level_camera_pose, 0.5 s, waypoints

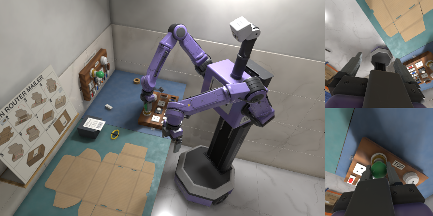R -20 1062 1109, 0 100 0, -47 0 88, 43. L 106 888 689, 0 100 0, -50 0 87, 94. Base. Camera 1162, 5 69 72, 100 -7 0
R495766527500600500453500588043 L526722422500600500450500587094 B500500500

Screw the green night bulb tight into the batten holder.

R495766527500600500551500586038
